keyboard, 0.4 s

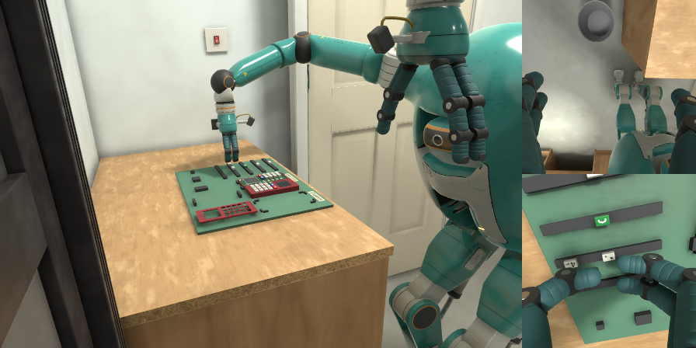R -109 314 1016, 2 100 -6, 21 -6 -98, 14, tips 0 -16 129, 12 15 131, -12 14 130. L 198 111 434, 0 100 0, -31 0 95, 126, tips 0 75 145, 12 -74 147, -12 -74 147. Base. Camera 354, -2 33 94, 100 5 0

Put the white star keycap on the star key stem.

R> f11
